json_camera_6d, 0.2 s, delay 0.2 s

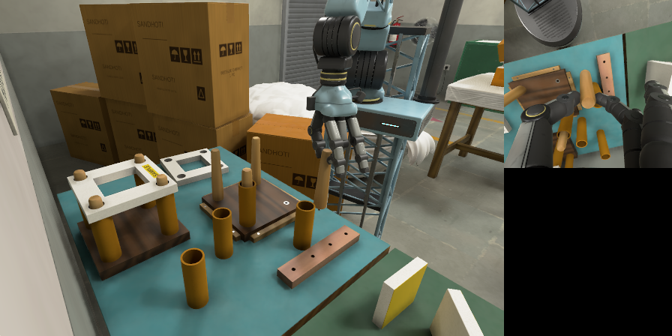R 193 -37 764, 2 91 42, 38 38 -84, 21, tips 0 -24 175, 30 105 172, 0 20 177, -30 95 176. Base. Camera 1453, 0 -88 -47
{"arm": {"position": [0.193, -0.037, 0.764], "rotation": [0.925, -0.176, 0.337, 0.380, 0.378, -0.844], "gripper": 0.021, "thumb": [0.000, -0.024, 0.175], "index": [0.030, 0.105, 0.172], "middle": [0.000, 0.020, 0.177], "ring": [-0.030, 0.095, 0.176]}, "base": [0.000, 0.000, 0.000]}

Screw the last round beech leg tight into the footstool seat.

{"arm": {"position": [0.156, -0.053, 0.789], "rotation": [0.582, -0.378, 0.720, 0.812, 0.219, -0.541], "gripper": 0.006, "thumb": [0.000, -0.011, 0.170], "index": [0.030, 0.105, 0.172], "middle": [0.000, 0.002, 0.170], "ring": [-0.030, 0.094, 0.176]}, "base": [0.000, 0.000, 0.000]}
